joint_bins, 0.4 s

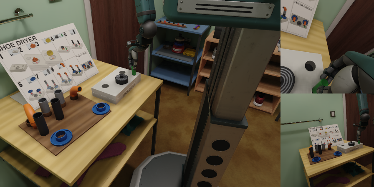R joints 46 80 120 -51 11, 314 -235 97, 1 15 -99, 57 -81 -12, 14, tips 16 32 124, 23 60 125, 6 60 125. Torso joints 935. Base. Camera 104 637 577, 15 -79 -59, -98 -20 2

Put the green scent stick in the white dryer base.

129 146 129 87 128 0 128 128 128 128 128 128 128 128 128 128 128 128 128
